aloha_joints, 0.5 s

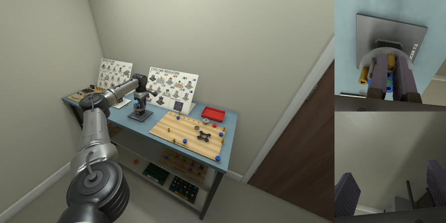R joints -8 112 26 114 -63 95 -148, 377 -427 292, 0 0 -100, 0 -100 0, 94. L joints 91 115 -88 63 88 -93 -88, 80 863 110, 0 0 -100, -57 -82 0, 12. Torso joints 293. Base. Head 84 35. Camera 169 88 579, 9 82 -57, 99 -10 0
[1.592, 2.015, -1.534, 1.100, 1.534, -1.618, -1.528, 0.13, -0.140, 1.961, 0.451, 1.995, -1.096, 1.665, -2.578, 1.00, 0.293, 0.000, 0.000, 0.000, 1.466, 0.610]

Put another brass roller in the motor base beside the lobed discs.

[1.594, 2.016, -1.538, 1.102, 1.535, -1.615, -1.527, 0.29, -0.140, 1.961, 0.451, 1.994, -1.096, 1.665, -2.579, 1.00, 0.293, 0.000, 0.000, 0.000, 1.466, 0.610]
